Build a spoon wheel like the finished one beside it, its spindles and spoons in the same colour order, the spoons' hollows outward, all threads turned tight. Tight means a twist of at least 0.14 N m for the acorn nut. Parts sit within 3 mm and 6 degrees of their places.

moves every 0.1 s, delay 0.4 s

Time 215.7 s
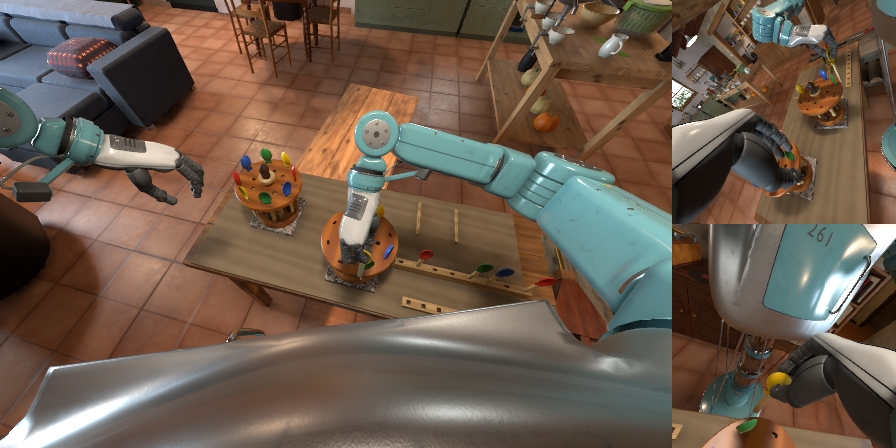C558 R512607302520597486444499417006t515536625i522556626m504558625e581568308 L426589322500600500414500450028t515475625i522432626m504432625e373562252

hold
hold
hold
R501502500
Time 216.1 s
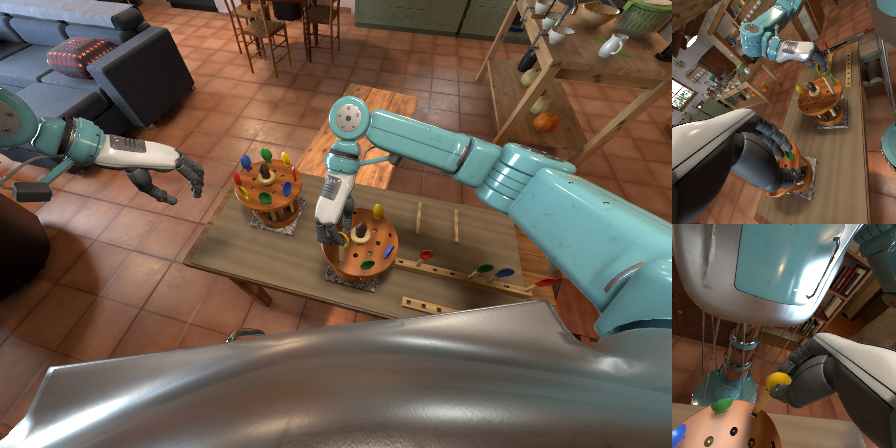C558 R503608311520597484439499421006t515536625i522556626m504558625e569567312 L426589322500600500414500450028t515475625i522432626m504432625e373562252

R502504500
R501505500
R500506500
R500507500
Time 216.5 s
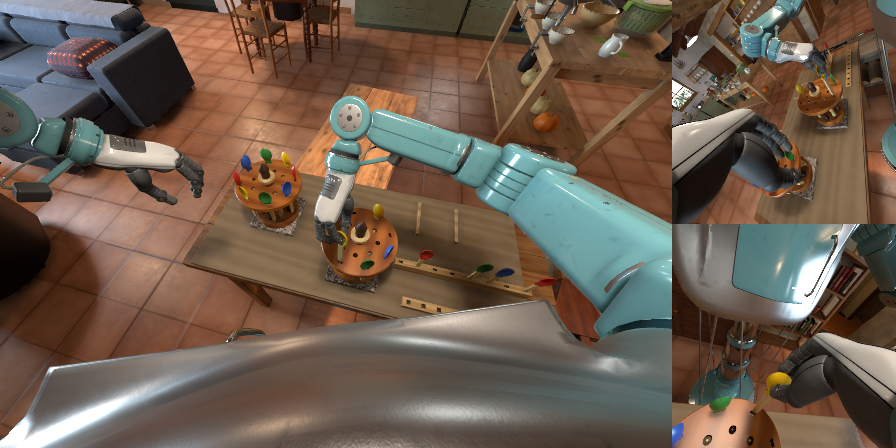C558 R502609311519597484438499421006t515536625i522556626m504558625e570567311 L426589322500600500414500450028t515475625i522432626m504432625e373562252

R500508500500501500500
R500506500
hold
Ri499490496m501496498
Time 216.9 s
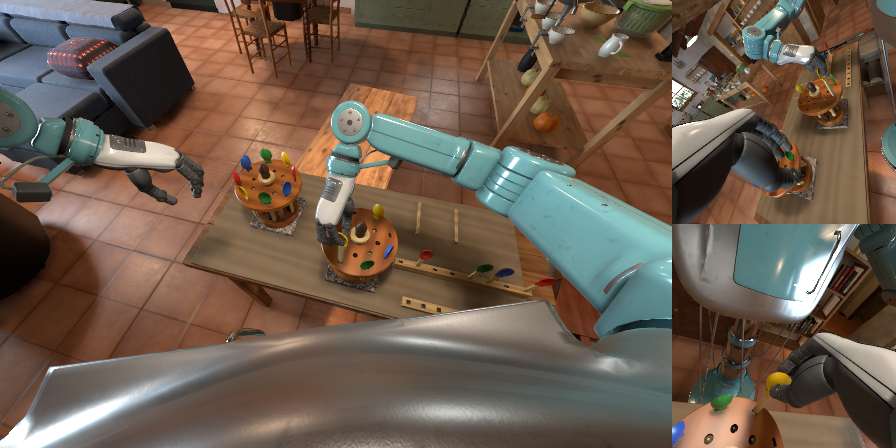C558 R503611311519597484438499421006t515536625i522556626m504558625e570568311 L426589322500600500414500450028t515475625i522432626m504432625e373562252

hold
R500501500
R500507500500501500500
R500515501500503500500
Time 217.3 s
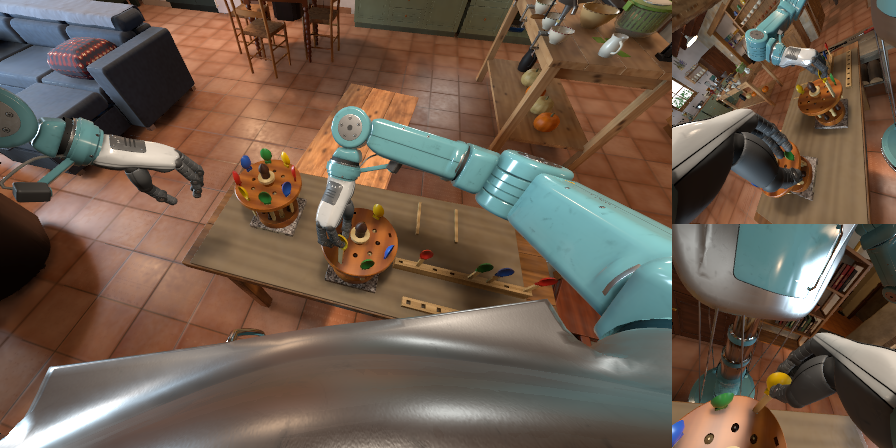C558 R503613311519597484438499422006t515536625i522556626m504558625e570569311 L426589322500600500414500450028t515475625i522432626m504432625e373562252

R500524501500503500500
R500531500499502500500
R500533500500501500500
R500532500
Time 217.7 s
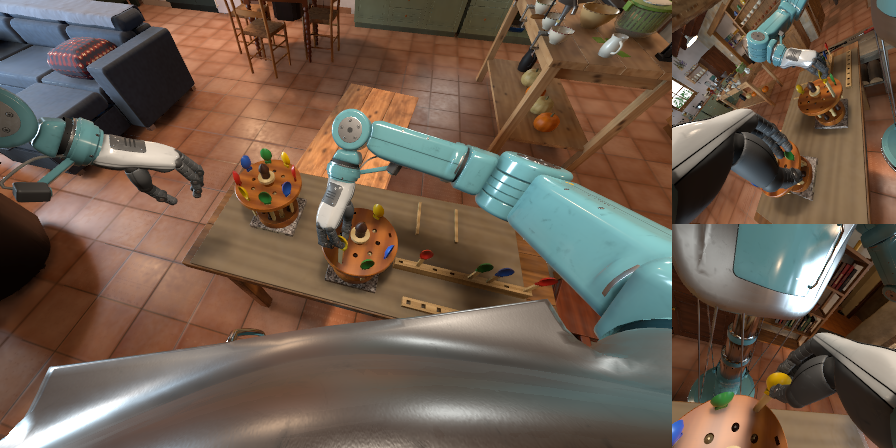C558 R503615311518597484437499423006t515536625i522556626m505558625e570570310 L426589322500600500414500450028t515475625i522432626m504432625e373561252

R500526500
R500518500
R500511500
R500506500
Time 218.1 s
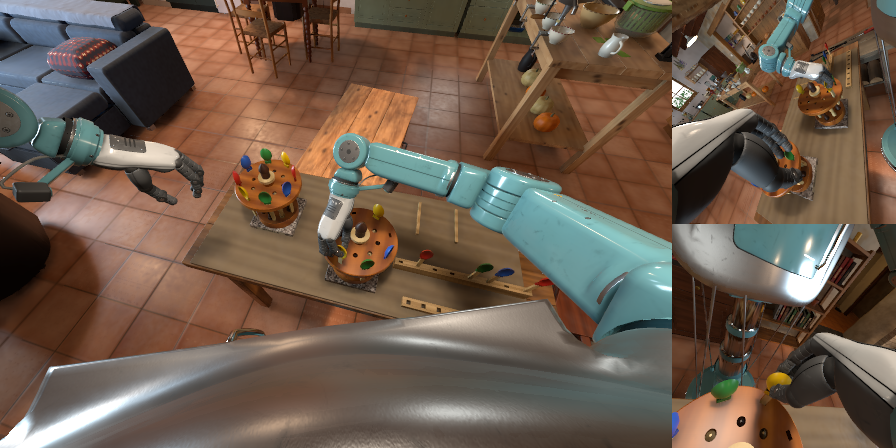C558 R503628311518597483435499424006t515536625i522556626m505558625e569575308 L426589322500600500414500450028t515475625i522432626m504432625e373562252

hold
hold
Rt502510497i499493497m500497499
R500499500t501503499i500498499m500499500
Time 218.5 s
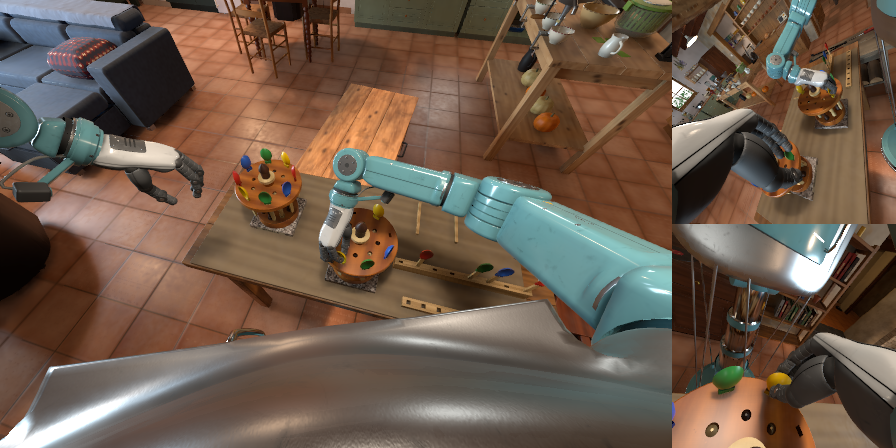C558 R503635311518597483435499424006t515536625i522556626m505558625e567578306 L426589322500600500414500450028t515475625i522432626m504432625e373562252

Rt500499500i500501500m500501500
R500496500t500499500i500501500m500501500e501496503
R500487500t500498500i500501500m500502500e503492505
R501477500t500498500i500502500m500503500
R503477500t500494500i500506500m500506500
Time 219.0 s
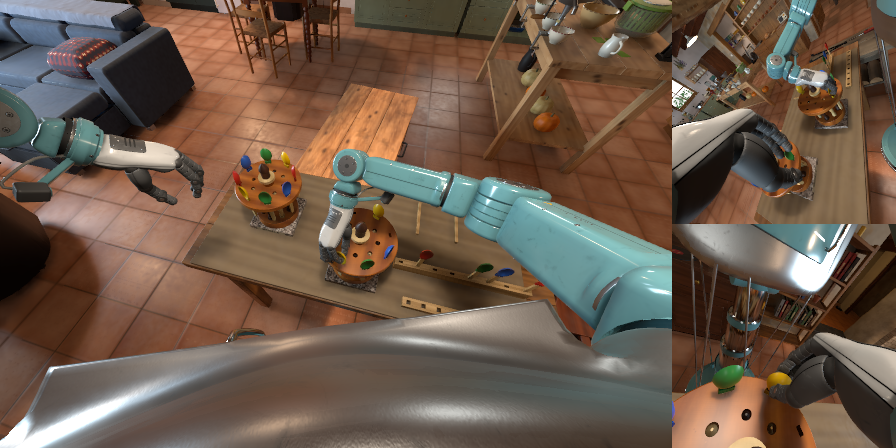C558 R503635311518597483435499424007t515535625i522557626m505559625e567578306 L426589322500600500414500450028t515475625i522432626m504432625e373562252

R509482500499499499500t500493500i500508500m500506500
R522487499499498499500t500495500m500504500
R536492498498497498500i499503500
R547496498498495498500
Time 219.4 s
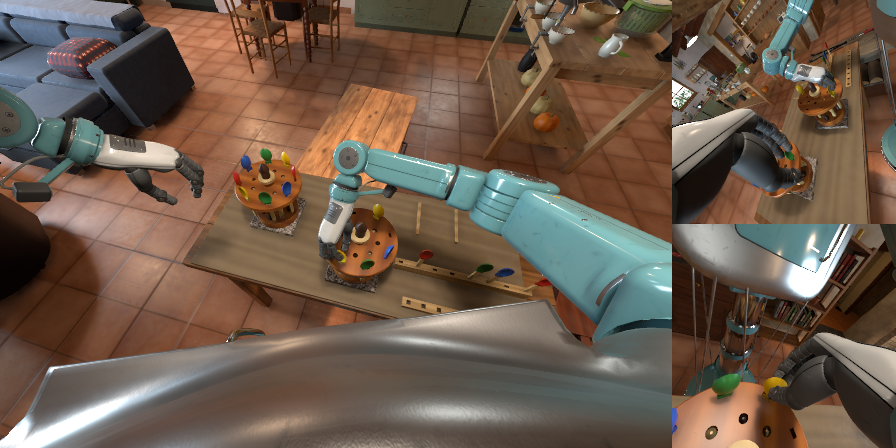C558 R503628311518597484435499424012t515533625i522559626m505562625e569575307 L426589322500600500414500450028t515475625i522432626m504432625e373562252

R552499498498494498500
R554501497498494497500
R554502497498495497500
R554504498498495497500e533490488
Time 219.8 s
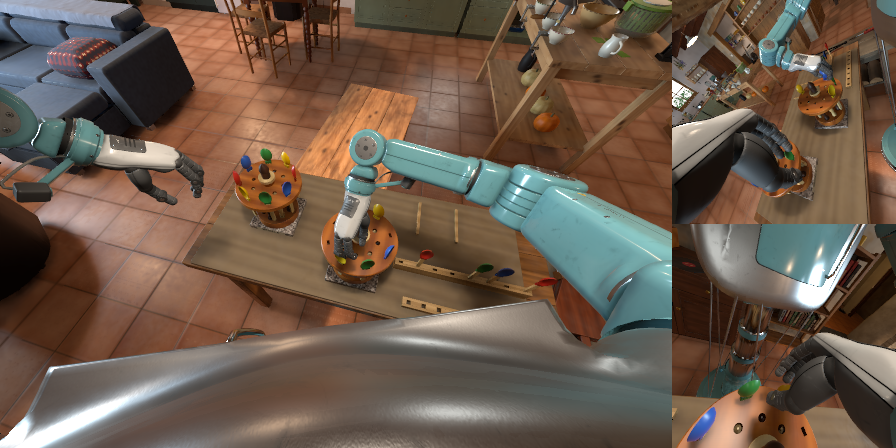C558 R514624311521596483437499422024t515527625i521566626m505566625e576573307 L426589322500600500414500450028t515475625i522432626m504432625e373562252

R554506498498494497500e531489487
R554507497498494497500
R553509497499495497500
R553511497499495497500
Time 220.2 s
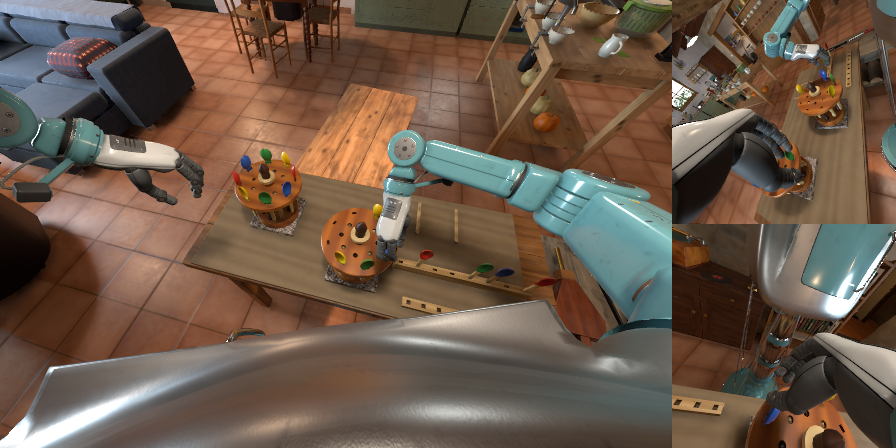C558 R537624310525595482444499417024t515527625i521566626m505567625e592571302 L426589322500600500414500450028t515475625i522432626m504432625e373561252

R553511497499495498500
R553512497499495498500
R553513497499495497500
R553513497499495497500
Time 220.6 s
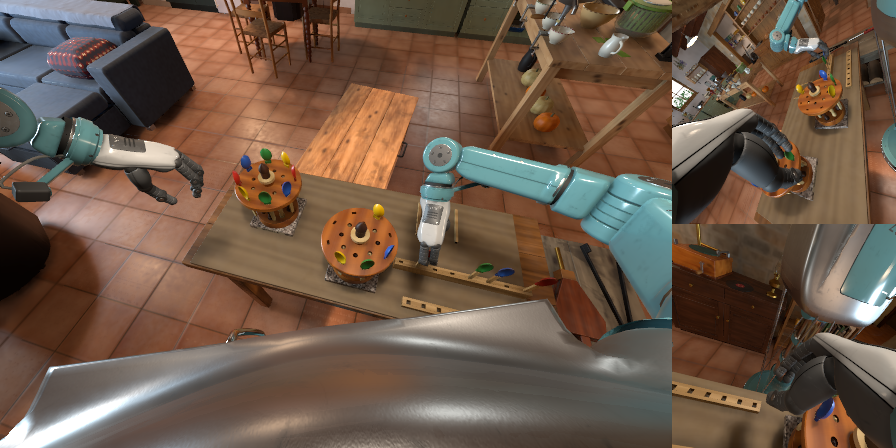C558 R560627309530594483450500413024t515527625i521566626m505567625e604567296 L426589322500600500414500450028t515475625i522432626m504432625e373561252

R552513496499496497500
R552514496499496497500
R552514497499495497500e509493491
R553514497499495497500
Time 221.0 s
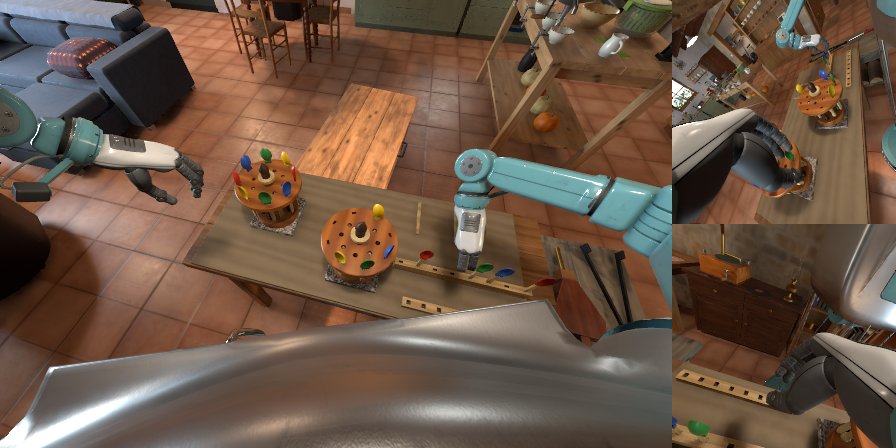C558 R583632307534593483457499410024t515527625i521566626m505567625e613564289 L426589322500600500414500450028t515475625i522432626m504432625e373561252

R552514497500495497500
R552515496500495497500
R552514497500494497500
R552514497499494497500
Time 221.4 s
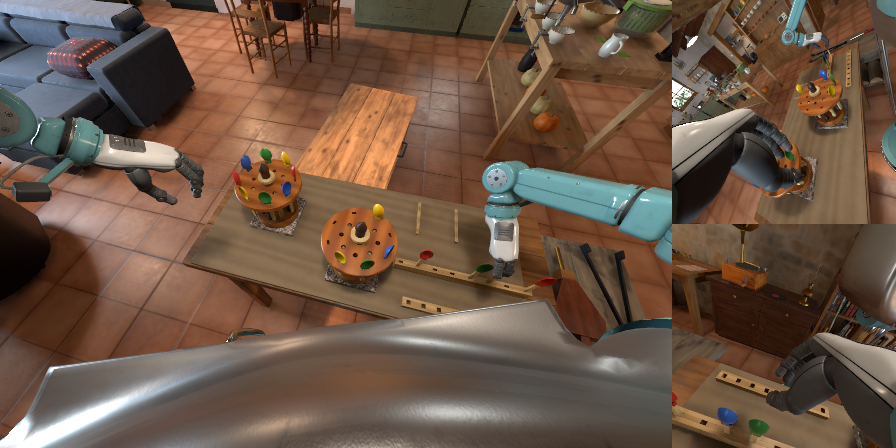C558 R606638306538591484463499407024t515527625i521566626m505567625e618562284 L426589322500600500414500450028t515475625i522432626m504432625e373562252

R550514497499494497500
R543513497500495498500
R534511498500496498500
R520513499
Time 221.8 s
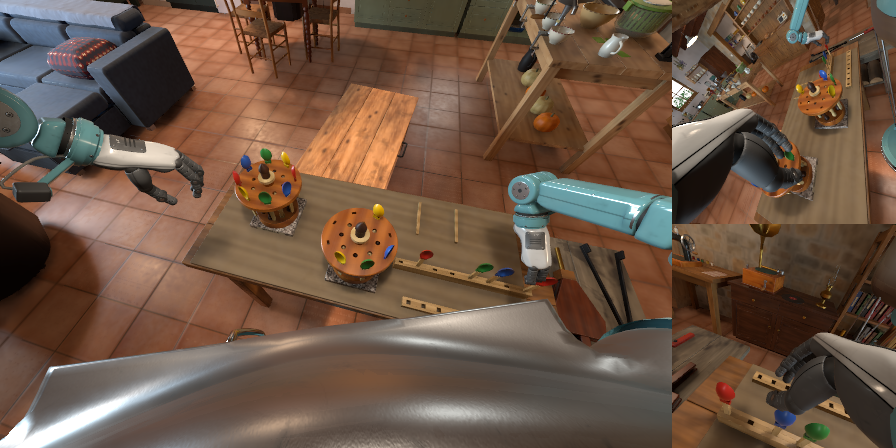C558 R628644305543589486470500405024t515527625i521566626m505567625e619561281 L426589322500600500414500450028t515475625i522432626m504432625e373562252

R507516500
R501519500
R500518500
R500512500
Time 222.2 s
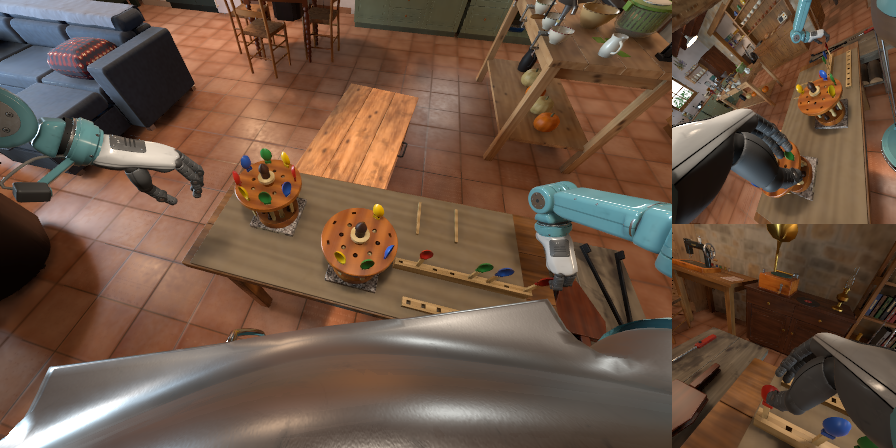C558 R645650304546588488476499403024t515527625i521566626m505567625e618564282 L426589322500600500414500450028t515475625i522432626m504432625e373562252

hold
hold
hold
R499501500t500507500i500494500m500495500
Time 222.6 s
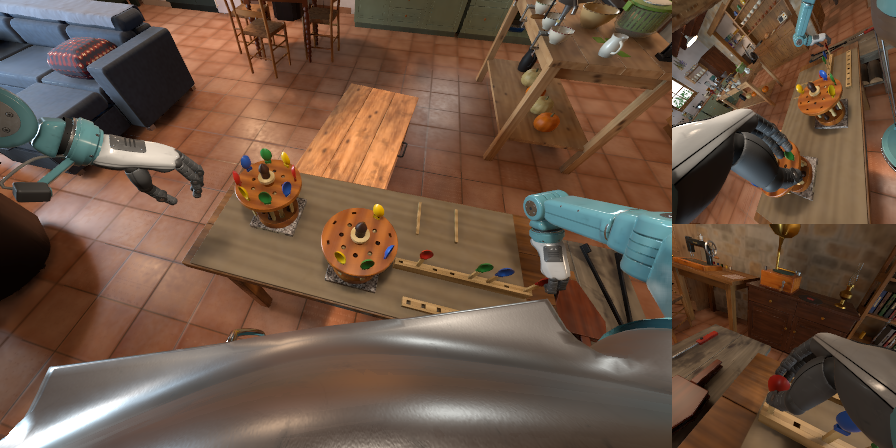C558 R646657303546588488476500403024t515527625i521566626m505567625e613570284 L426589322500600500414500450028t515475625i522432626m504432625e373561252

hold
R500502500t500507500i500494500m500495500
Rt500506500i500494500m500495500
R500501500t500506500i500494500m500495500
Ri500493500m500495500
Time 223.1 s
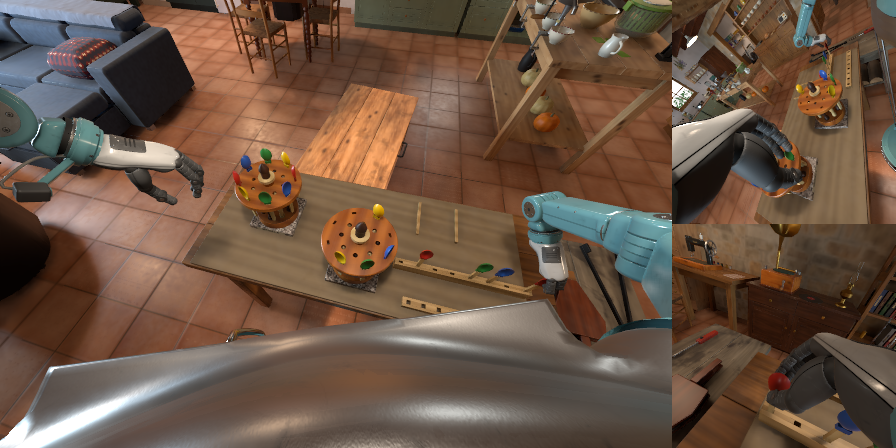C558 R646658303546588488476500403018t515530625i521563626m505564625e612571284 L426589322500600500414500450028t515475625i522432626m504432625e373562252

Rt500504498i500496498m500499499
R500498500t501510496i500494497m500499498
R500488500t501515494i499492496m500497498
R500477500t501515495
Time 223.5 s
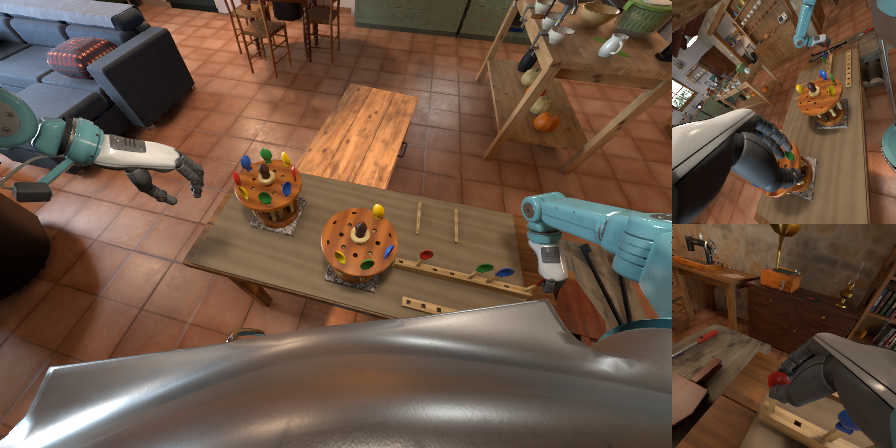C558 R646658303547588488476500403008t515535626i521558626m505559626e612571285 L426589322500600500414500450028t515475625i522432626m504432625e373562252

R500474499i499491496
R499477500
R492482500500502500500e509485497
R483486500500505500500
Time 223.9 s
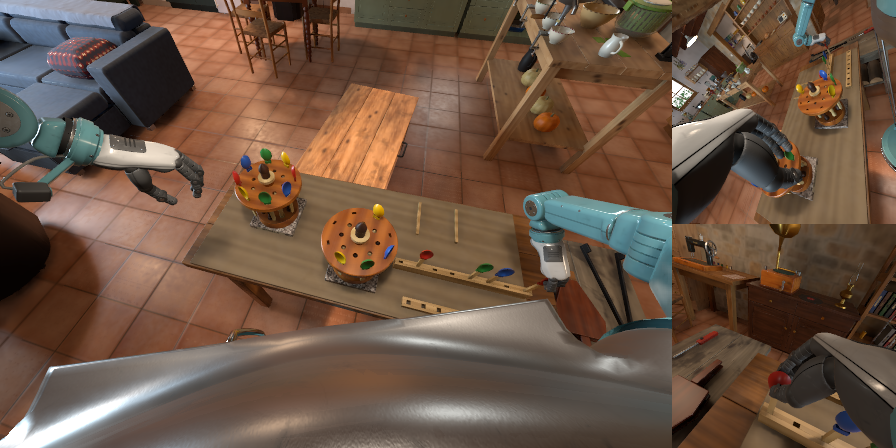C558 R646655303547588488476500403006t515537624i521557626m505559625e613570284 L426589322500600500414500450028t515475625i522432626m504432625e373562252

R471484501500508500500
R459481501500511500500
R453479502500513500500
R451479502500513500500
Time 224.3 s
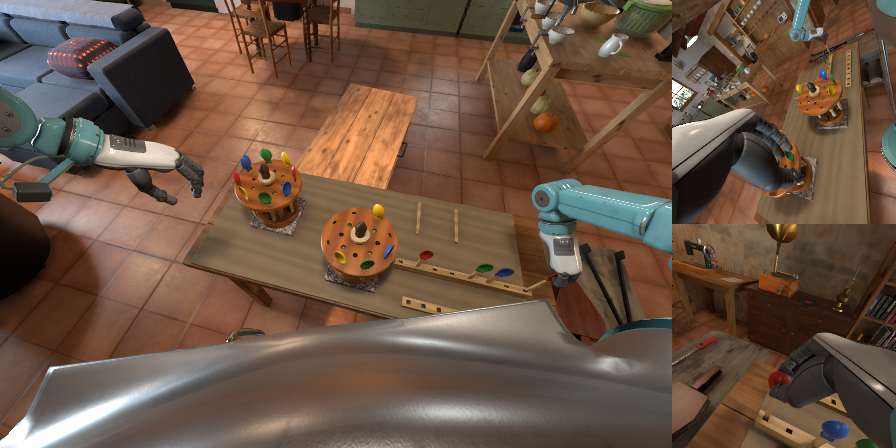C558 R644646303546588488474500403006t515537624i521557625m504559625e619562281 L426589322500600500414500450028t515475625i522432626m504432625e373562252

R450478502500513501500
R450477502499513501500
R450477503499512501500
R450477504499512500500
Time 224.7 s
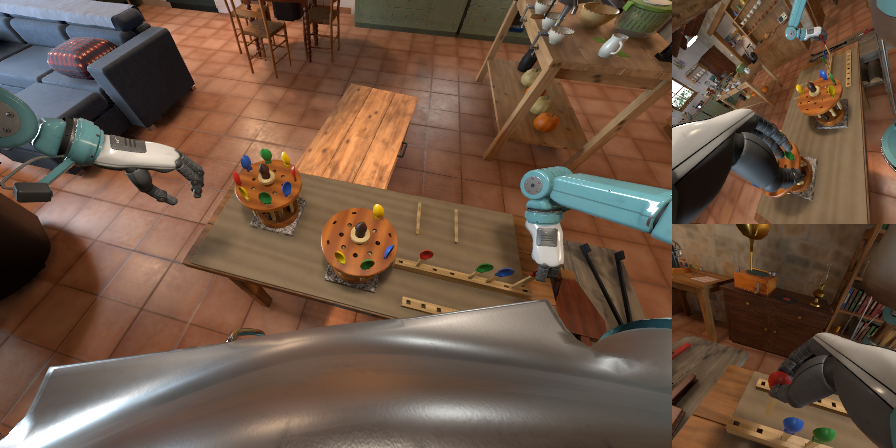C558 R627638304544588481459501409006t515537624i521557625m504559625e621559280 L426589322500600500414500450028t515475625i522432626m504432625e373562252

R451477504500512500500e495498510
R451477504500511501500e495497510
R451476503500511501500
R451476504500511501500
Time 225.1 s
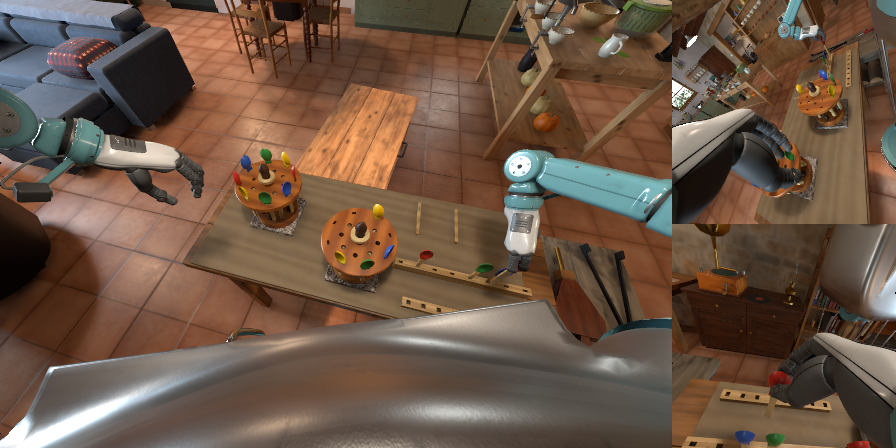C558 R605628304540588474444500417006t515537624i521557625m504559625e621558281 L426589322500600500414500450028t515475625i522432626m504432625e373562252

R452475504500511500500
R452475503499510500500t502513496m500495498
R453474503499510501500
R453474503500511501500
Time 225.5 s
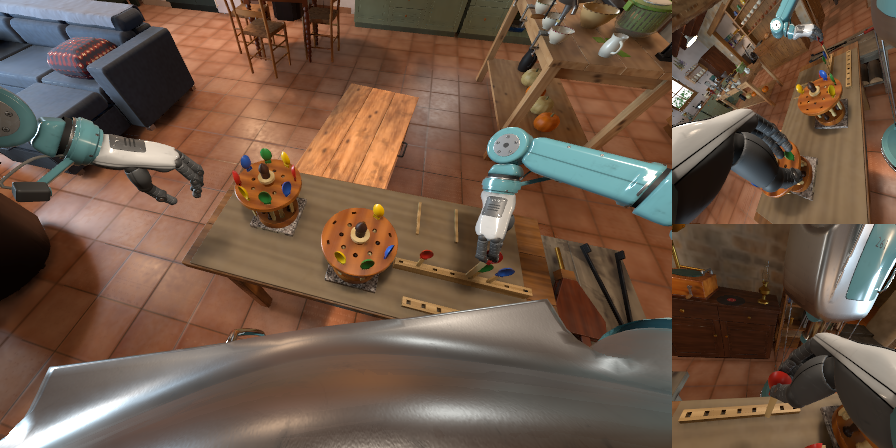C558 R584617305535588468432501427006t515537624i521557625m504559625e619557285 L426589322500600500414500450028t515475625i522432626m504432625e373561252

R453473503500511500500
R452475503500511500500e484497517
R451479505500512501500e482497518
R450483507499513501500
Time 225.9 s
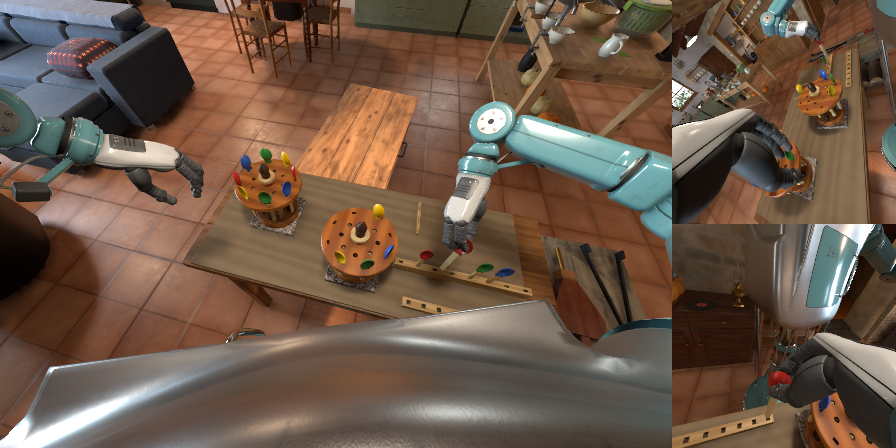C558 R564607307530588463422500438006t515537624i521557625m504559625e614558291 L426589322500600500414500450028t515475625i522432626m504432625e373561252

R449490511499513501500
R448497514500512500500
R449506516500511500500
R451512518501511501500
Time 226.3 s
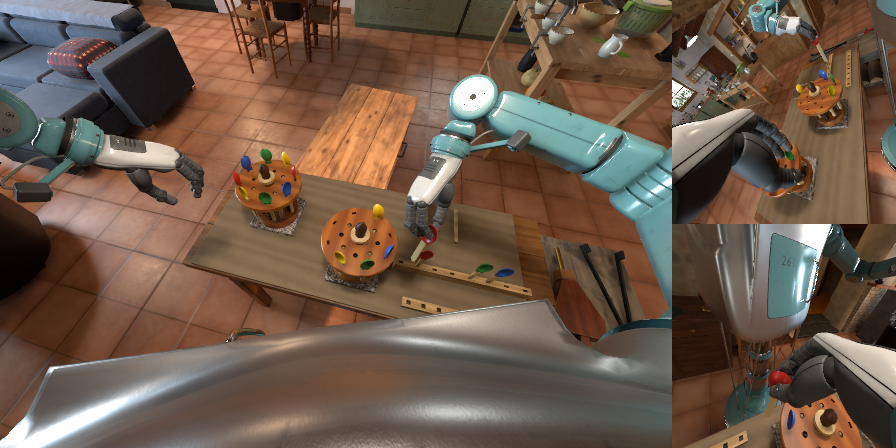C558 R543597308523588458412500452006t515537624i521557625m504559625e607557298 L426589322500600500414500450028t515475625i522432626m504432625e373561252

R452516520501511501500e468507513
R454518521501511500500e466506512
R456520521501510500500e466507510
R460521519501509501500
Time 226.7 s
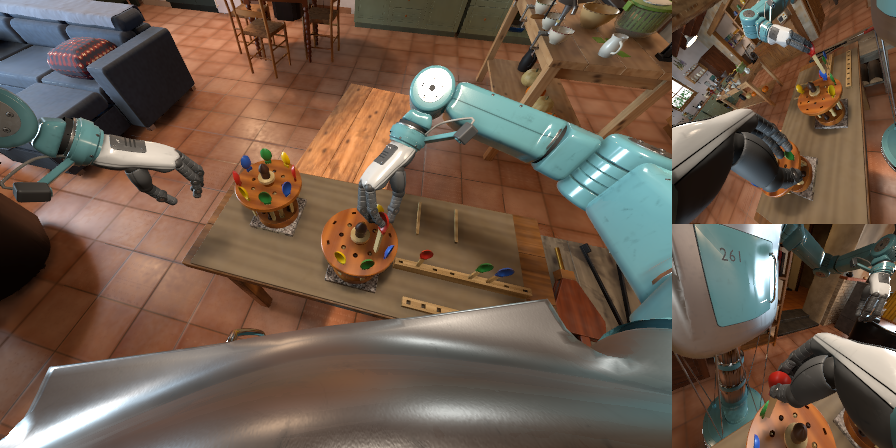C558 R521596314516587454405500467006t515537624i521557625m504558625e595560306 L426589322500600500414500450028t515475625i522432626m504432625e373562252

R471519515501507500500
R482514510501505500500
R492508505
hold
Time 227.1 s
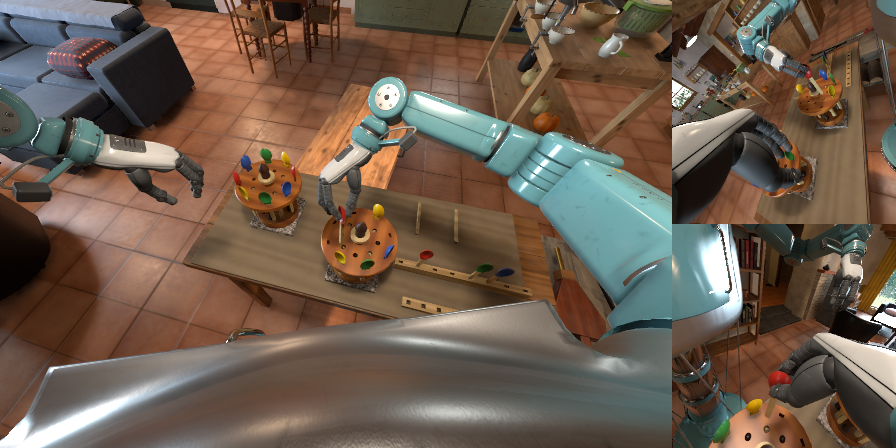C558 R501603322508588453402500482006t515537624i521557625m504558625e580562311 L426589322500600500414500450028t515475625i522432626m504432625e373561252

hold
hold
R502503503
R504506505
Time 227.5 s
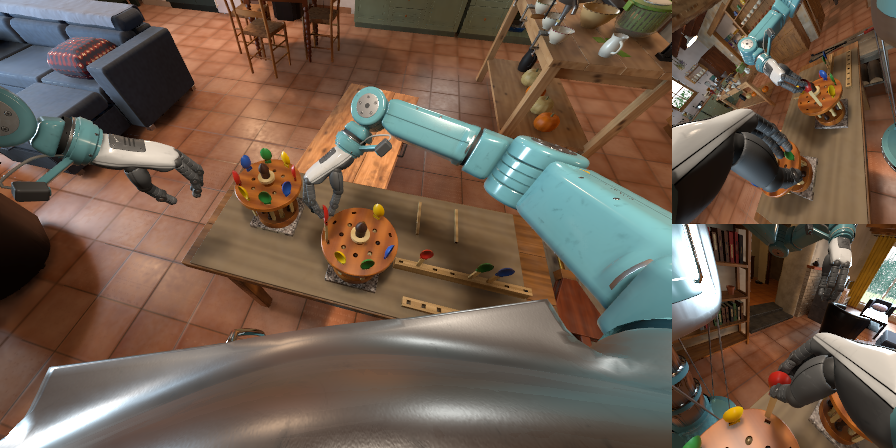C558 R494608326506588453401500488006t515537624i521557625m504558625e572565312 L426589322500600500414500450028t515475625i522432626m504432625e373561252

R503506503
R501505500
R500507499
R499509499
R500506499500501500500
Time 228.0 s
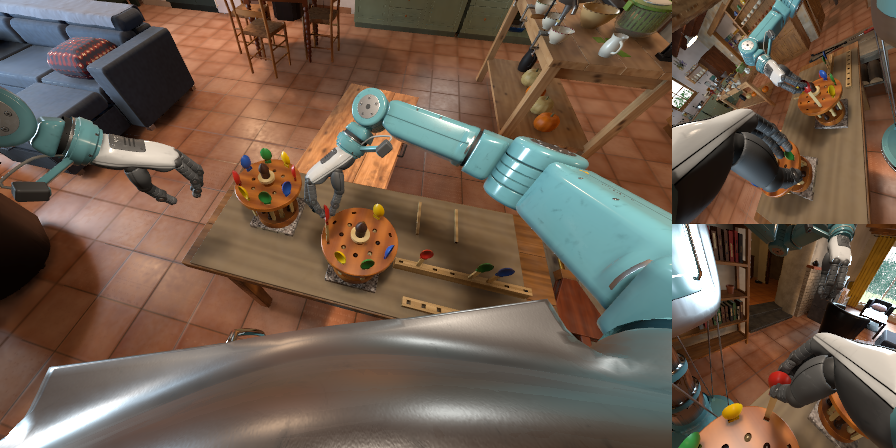C558 R495609327506588453401500488006t515537624i521557625m504558625e572565312 L426589322500600500414500450028t515475625i522432626m504432625e373561252

R500502500
hold
hold
R500507499501501499500
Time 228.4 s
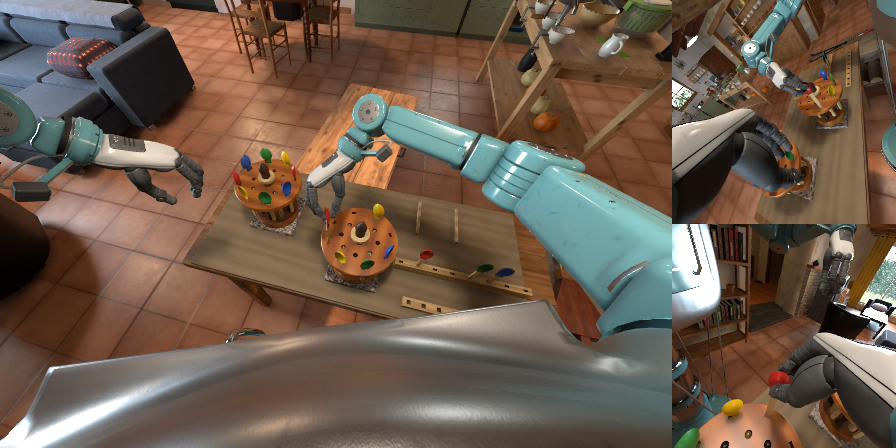C558 R495612327506588453401500488006t515537624i521557625m504558625e571566312 L426589322500600500414500450028t515475625i522432626m504432625e373561252

R499516498502502499500
R499525497502502499500
R500531498
R500533499501501500500
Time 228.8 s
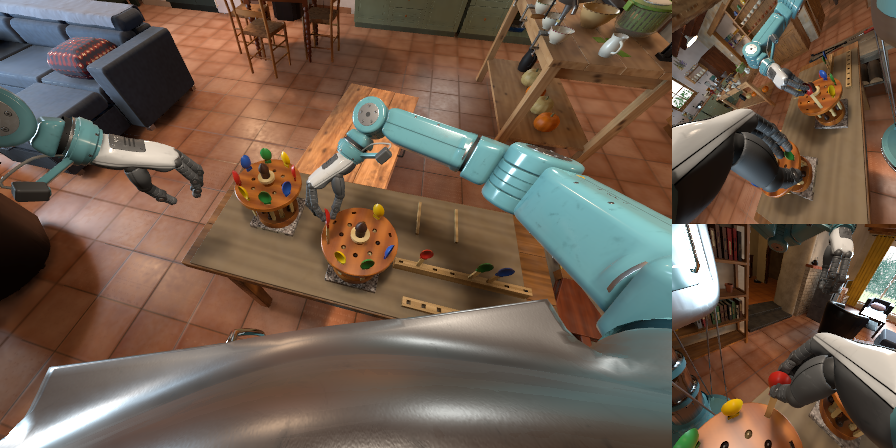C558 R495613327505588453401500489006t515537624i521557625m504558625e572567311 L426589322500600500414500450028t515475625i522432626m504432625e373561252

R500532500
R500526500e492507497
R500518500
R500510500
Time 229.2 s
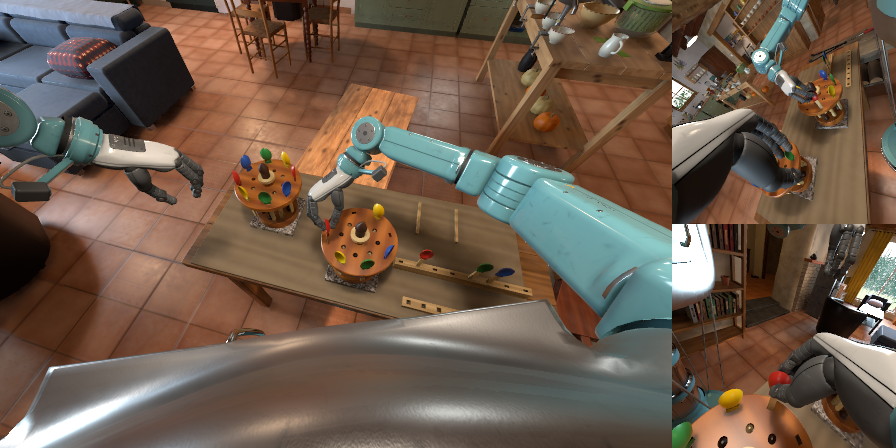C558 R494624326505589455400501491006t515537624i521557625m504558625e571571310 L426589322500600500414500450028t515475625i522432626m504432625e373561252

R500506500
R500503500
hold
hold
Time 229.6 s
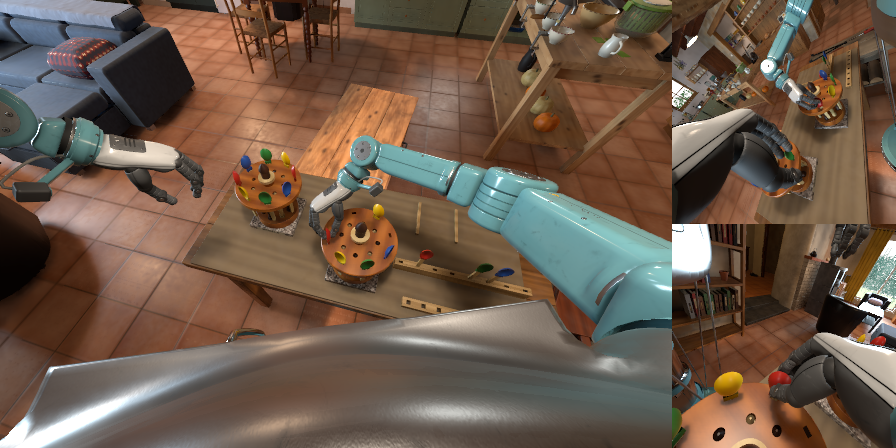C558 R495634326505589455400501492006t515537624i521557625m504558625e568575308 L426589322500600500414500450028t515475625i522432626m504432625e373561252

R500500500
Rt501510497i500494498m500496498
Rt500504499i500498499m500499499
R500499500t500499500i500501500m500501500
Rt500499500i500501500m500501500
R500496500t500498500i500501500m500502500
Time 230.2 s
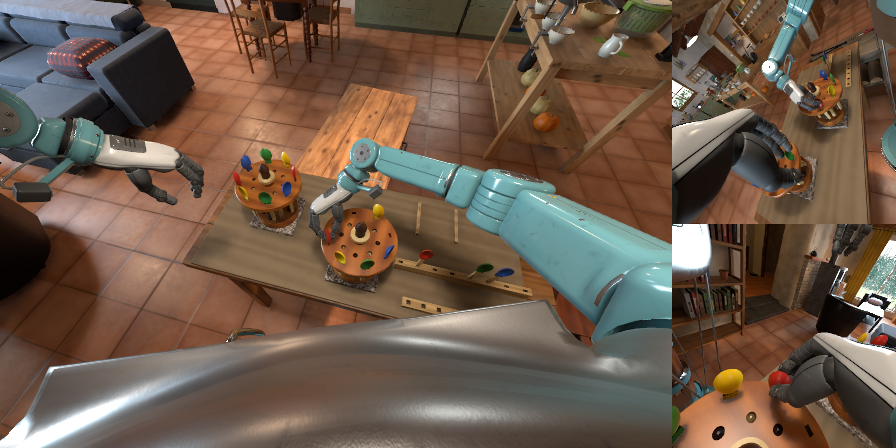C558 R494635326505589455400501492006t515537624i521557625m504558625e568575307 L426589322500600500414500450028t515475625i522432626m504432625e373562252

R500487500t500498500i500502500m500503500
R500478500t500494500i500505500m500506500
R502478500501497500500t500493500i500507500m500506500
R506481499502494500500i500505500m500503500
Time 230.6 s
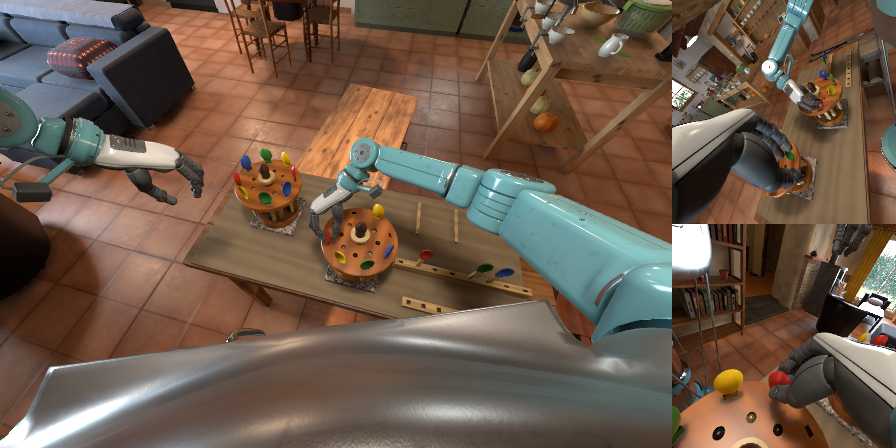C558 R495635326505589455400501492009t515535625i521559625m504560625e568575307 L426589322500600500414500450028t515475625i522432626m504432625e373562252

R518481497503489501500m500501500
R532480495505485502500
R543482494506483502500e532487498
R549486493506483502500e535487495
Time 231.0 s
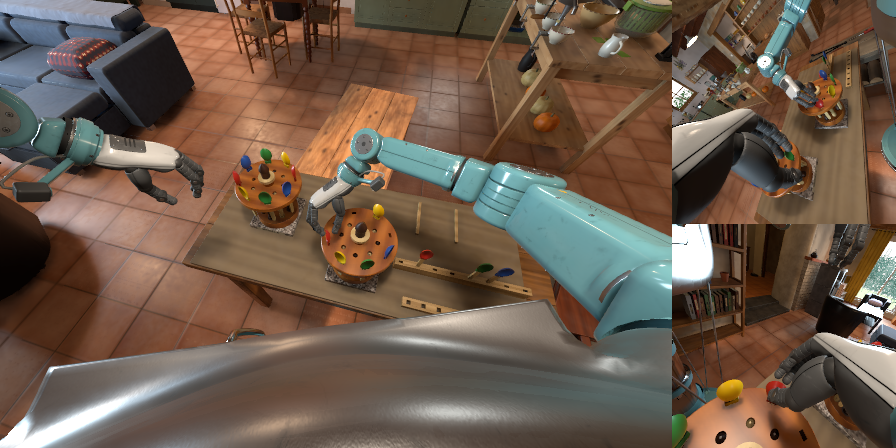C558 R495628326506590456400501490019t515530625i521563625m504565625e570573309 L426589322500600500414500450028t515475625i522432626m504432625e373561252

R552493493505483502500e535490491
R553499494505484502500
R553505494504485502500
R553509494504486502500
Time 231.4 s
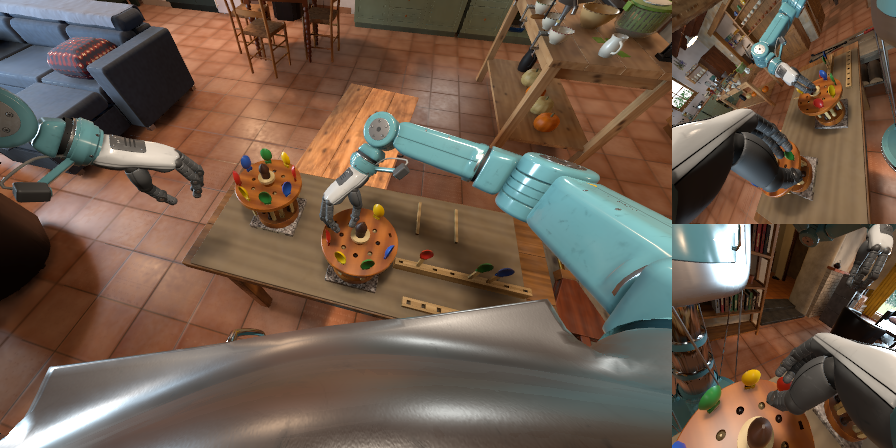C558 R507620325511593464404501471024t515527625i521566625m504566625e579568309 L426589322500600500414500450028t515475625i522432626m504432625e373562252

R553512494504486503500
R552514494504485503500
R552515494504484503500
R551515494504482504500e522493484
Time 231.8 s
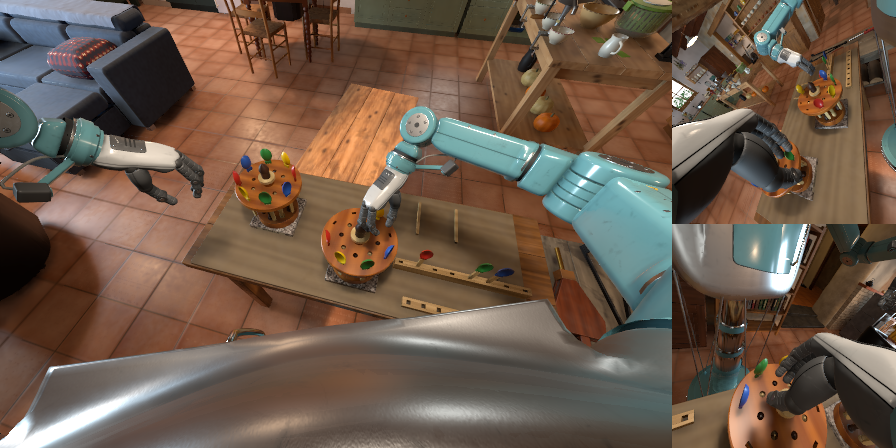C558 R529619322515596475414501450024t515527625i521566625m504566625e594565304 L426589322500600500414500450028t515475625i522432626m504432625e373562252

R551516494504482505500e521492484
R551517493504482505500
R550520493504483505500
R549522494503485504500
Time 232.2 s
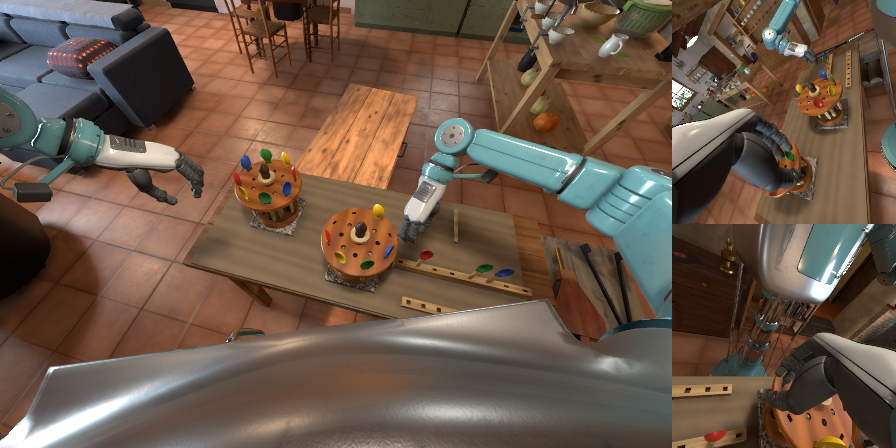C558 R552625320515598485426500432024t515527625i521566625m504566625e606564296 L426589322500600500414500450028t515475625i522432626m504432625e373562252

R549523494503486504500
R548523494502486504500
R548524494502487504500
R546524494502488504500
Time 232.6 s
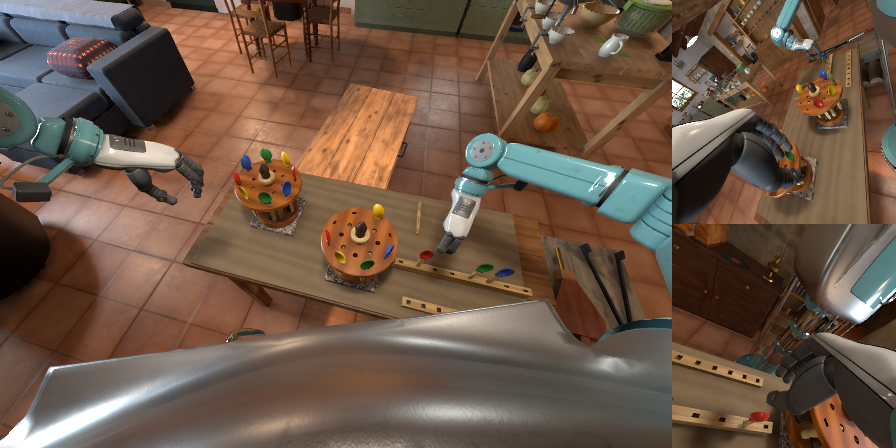C558 R573632318510599494446500416024t515527625i521566625m504566625e614561289 L426589322500600500414500450028t515475625i522432626m504432625e373561252

R540521495502490504500
R530517496501492503500
R517517498500495501500
R507518499
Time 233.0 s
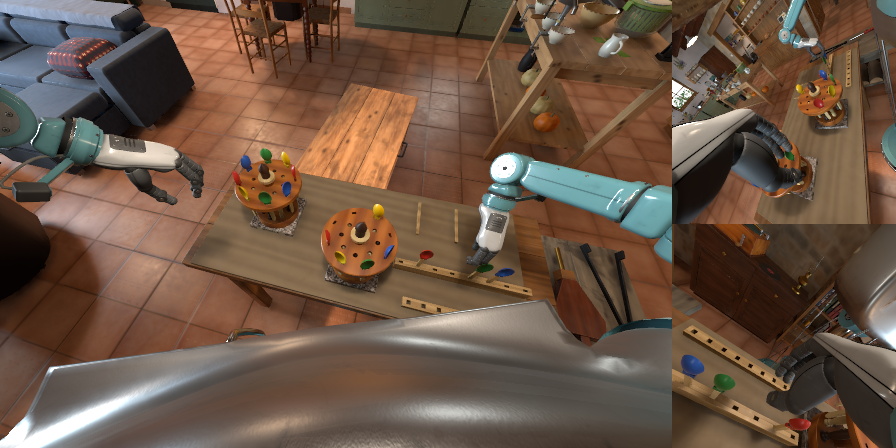C558 R594642315504600498464500407024t515527625i521566625m504566625e618562283 L426589322500600500414500450028t515475625i522432626m504432625e373561252

R501519500
R500519500
R500512500
hold
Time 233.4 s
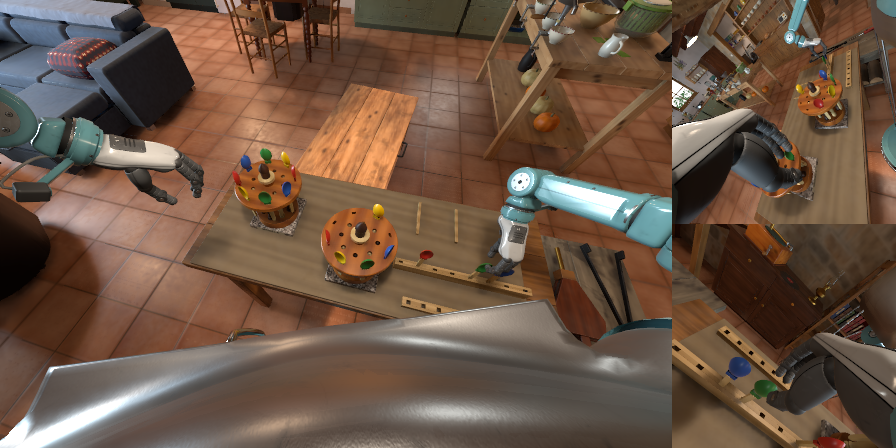C558 R607650314500600500475500403024t515527625i521566625m504566625e618564282 L426589322500600500414500450028t515475625i522432626m504432625e373561252

hold
R500501500501499500500t500505500i500497500m500498500
R499502499t500507500i500495500m500496500
R499502499i500495500m500496500
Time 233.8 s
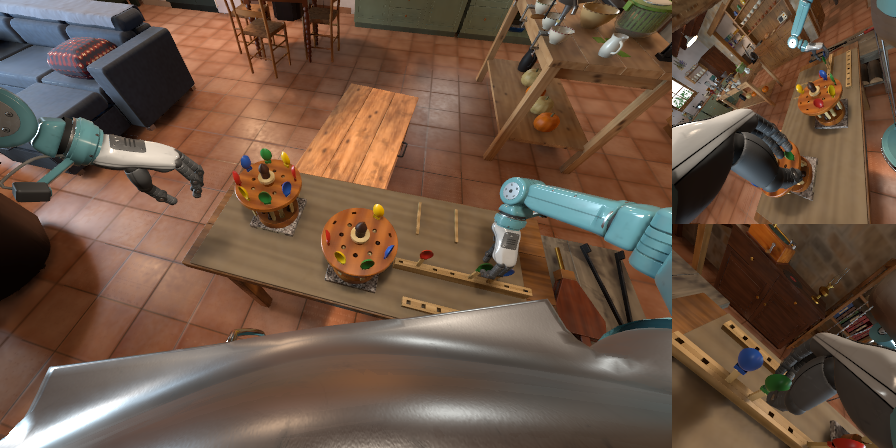C558 R607658313500600499475499403024t515527625i521566625m504566625e615568283 L426589322500600500414500450028t515475625i522432626m504432625e373561252

Rt500506500i500495500m500495500
Rt500506500i500495500m500495500
Rt500506500i500495500m500495500
Rt500501499i500499500m500498500
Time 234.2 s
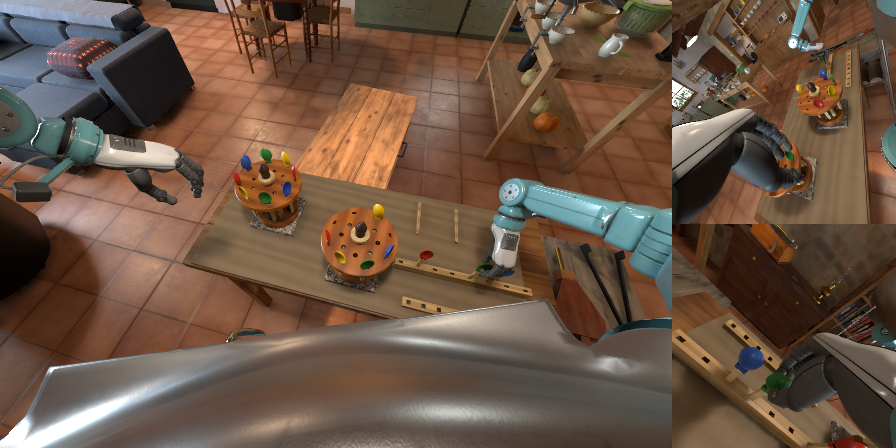C558 R607658313500600500476500403016t515532625i521562625m504564625e615568283 L426589322500600500414500450028t515475625i522432626m504432625e373561252

R500498500t501506497i500496498m500499499e501496502
R500487500t501512495i500493497m500498498
R501475500t502515495i499491497m500497498
R501472500
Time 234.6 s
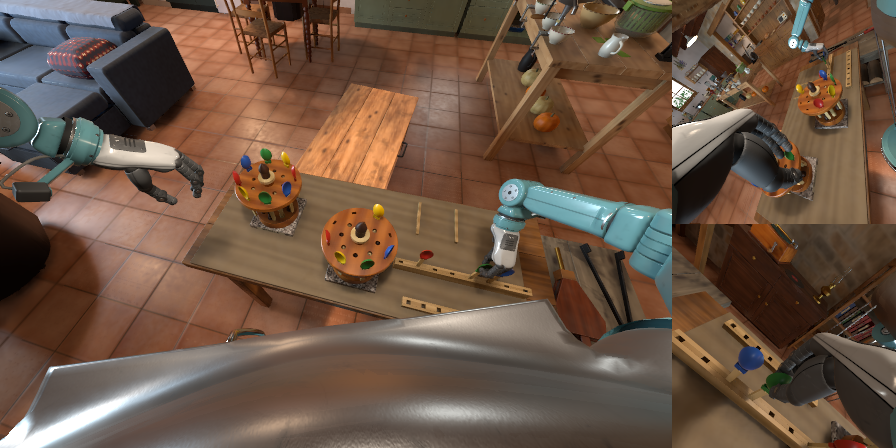C558 R607658313500600500476500403008t515536626i521558626m504559626e615568283 L426589322500600500414500450028t515475625i522432626m504432625e373562252

R499476501500502500500m500496499
R495484503500508500500t501513496
R490489506499516500500
R480486513499525500500
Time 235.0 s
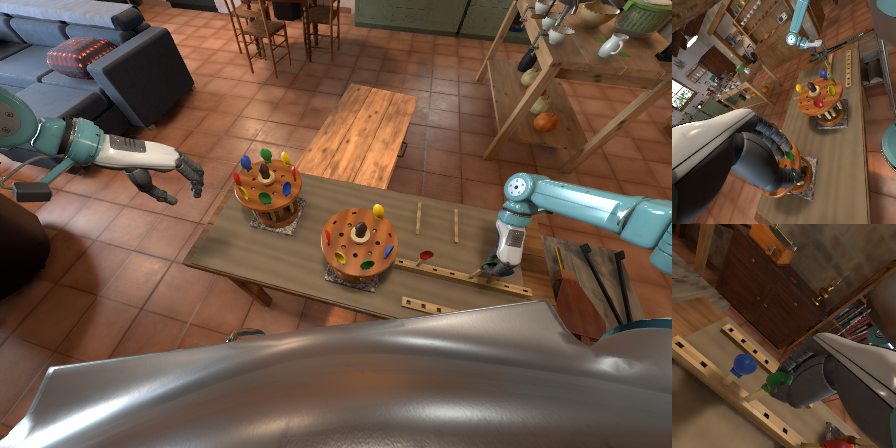C558 R607651313500600501476501403006t515537624i521558625m504559625e617564282 L426589322500600500414500450028t515475625i522432626m504432625e373562252

R469481520500531500500
R461477525500534501500
R458476526500534501500
R456475527500534500500e501493503
